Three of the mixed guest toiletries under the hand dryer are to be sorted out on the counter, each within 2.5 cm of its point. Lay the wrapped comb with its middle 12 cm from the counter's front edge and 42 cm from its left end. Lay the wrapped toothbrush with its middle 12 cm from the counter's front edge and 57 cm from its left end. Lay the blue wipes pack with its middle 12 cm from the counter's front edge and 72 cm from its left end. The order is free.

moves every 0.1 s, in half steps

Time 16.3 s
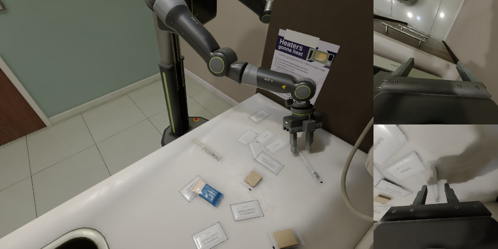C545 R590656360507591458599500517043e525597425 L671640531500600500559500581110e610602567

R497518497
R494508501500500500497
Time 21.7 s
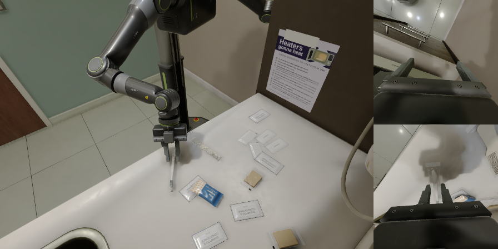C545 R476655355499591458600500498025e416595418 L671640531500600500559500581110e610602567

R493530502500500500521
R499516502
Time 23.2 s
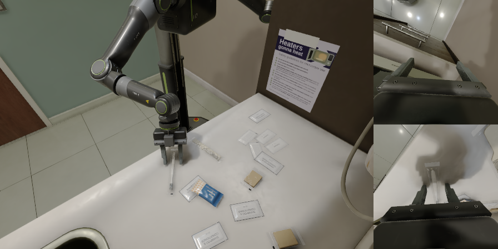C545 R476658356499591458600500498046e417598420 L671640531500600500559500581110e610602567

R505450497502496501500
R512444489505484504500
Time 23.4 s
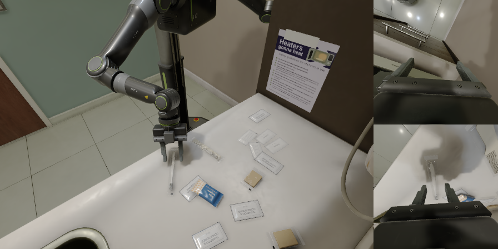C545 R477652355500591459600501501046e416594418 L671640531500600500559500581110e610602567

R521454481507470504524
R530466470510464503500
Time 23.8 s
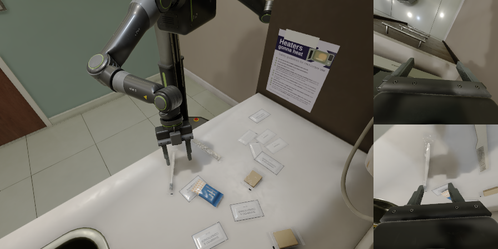C545 R484645347506594468596503527069e421589411 L671640531500600500559500581110e610602567

R539496462509464505500
R536498462509464505500
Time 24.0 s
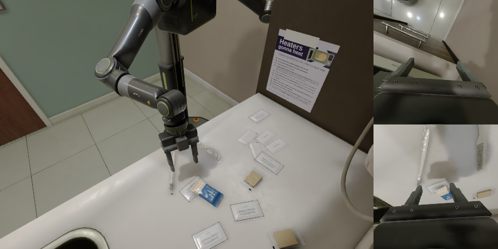C545 R489645343509596472591503540070e427592408 L671640530500600500559500581110e610602567

R536498462509464505500
R536500462509462505500
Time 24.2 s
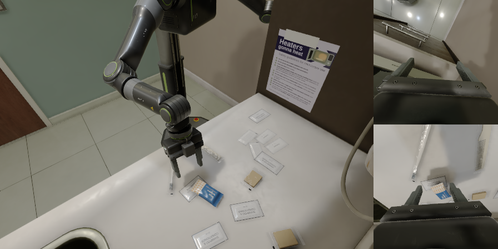C545 R493645338511597477585503553070e435594405 L671640530500600500559500581110e610602567

R536500462509462505500
R536500462509464505500
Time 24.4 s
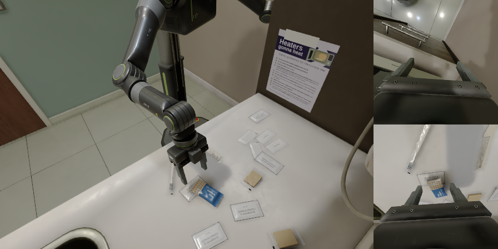C545 R497646334512598483576502565070e443595403 L671640530500600500559500581110e610602567

R536500462509464505500
R534498465508466506500
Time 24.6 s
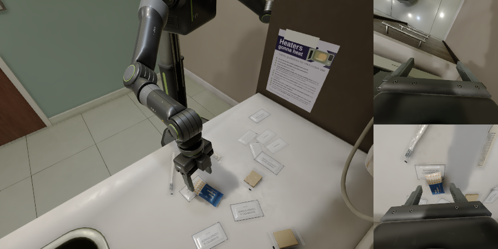C545 R501646329512599489567500574070e453594399 L671640530500600500559500581110e610602567

R528498472506472505500
R517498486505482504500
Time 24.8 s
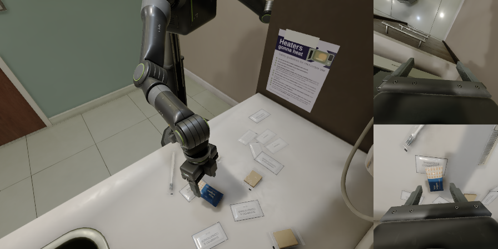C545 R504646326512599492559499580070e463592397 L671640530500600500559500581110e610602567

hold
hold
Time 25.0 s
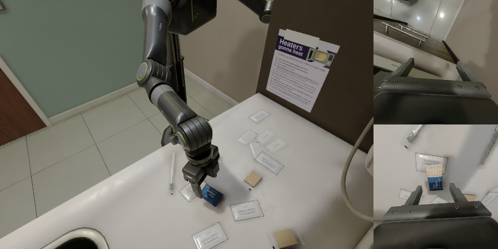C545 R504646326511599493558499581070e465591396 L671640531500600500559500581110e610602567

hold
hold
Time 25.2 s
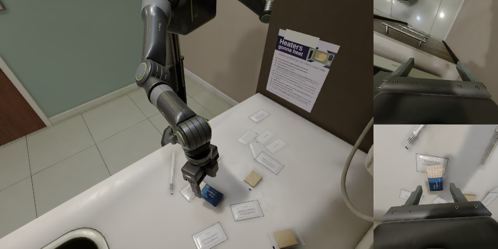C545 R504646326511599493558499581070e465591396 L671640531500600500559500581110e610602567

R500498503
R502508504498500499497
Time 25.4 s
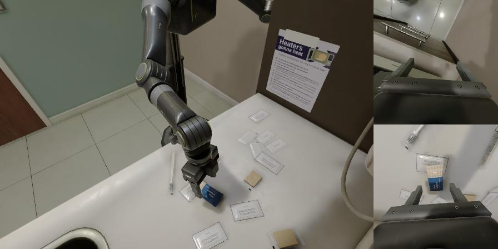C545 R504647326511599493558500581070e465591396 L671640531500600500559500581110e610602567

R502526504498502499496
R502538504498502499500
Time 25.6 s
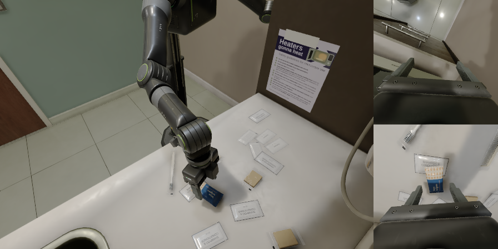C545 R504651326512599492559500581067e466592397 L671640531500600500559500581110e610602567

R503538503
R502534501497500500497
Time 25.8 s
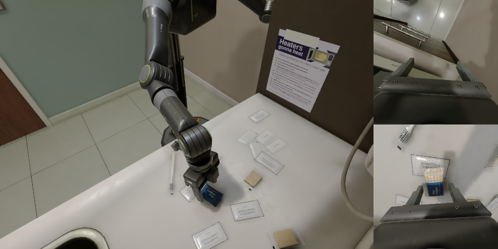C545 R505655326512599492559500581063e467593397 L671640531500600500559500581110e610602567

R502526501
R500516503500500500497
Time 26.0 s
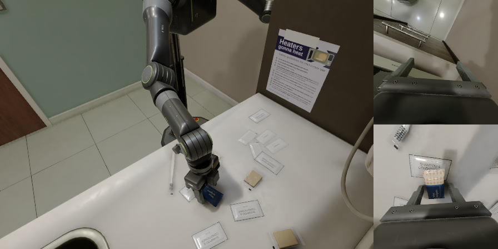C545 R505658326512599491559500581060e469594398 L671640530500600500559500581110e610602567

R499506504
R499498504500500500497
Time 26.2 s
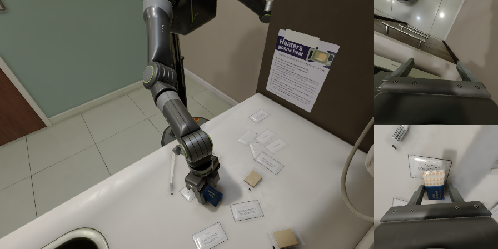C545 R505659326512599492559500581057e470594398 L671640530500600500559500581110e610602567

hold
R497496503500500500497
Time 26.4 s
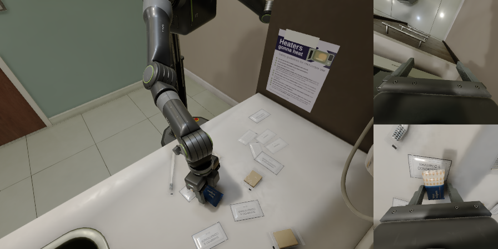C545 R505658326512599492559500581054e470594397 L671640531500600500559500581110e610602567

hold
R499496504500500500497
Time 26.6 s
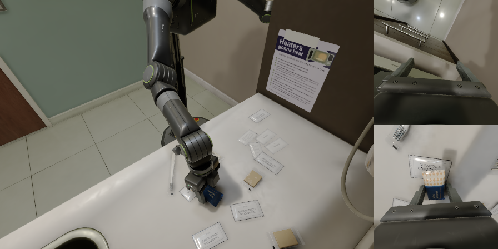C545 R505658326512599492559500581051e470594397 L671640531500600500559500581110e610602567

hold
R499498504500500500497
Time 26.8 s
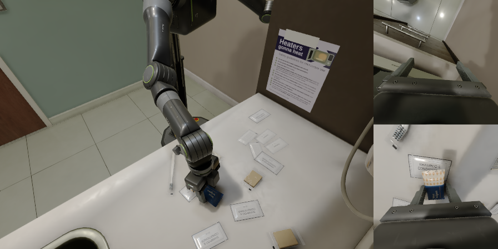C545 R505658326512599492559500581048e470594397 L671640531500600500559500581110e610602567

R497498503
R497496503498500499497
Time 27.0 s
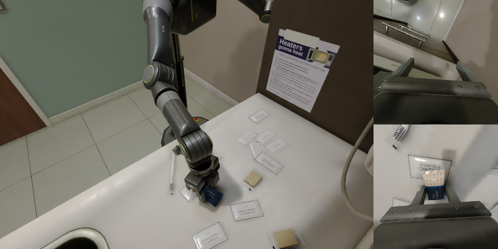C545 R505658325512599492559500581045e470594397 L671640531500600500559500581110e610602567

R499496504
R499498504500500500497
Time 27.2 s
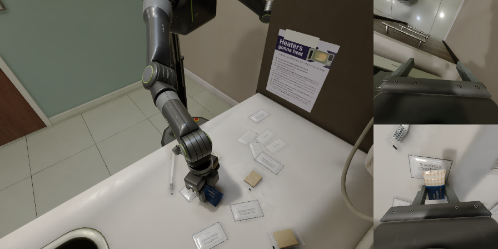C545 R505658326512599491559500581042e469594398 L671640531500600500559500581110e610602567

hold
R499496504500500500497
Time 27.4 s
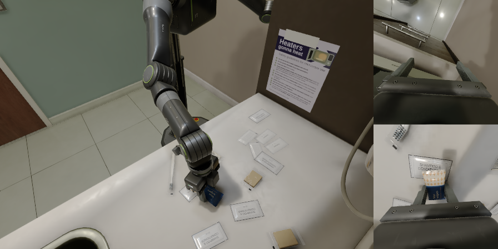C545 R505659326512599492559500581039e470594397 L671640531500600500559500581110e610602567

hold
R497496503499500502497
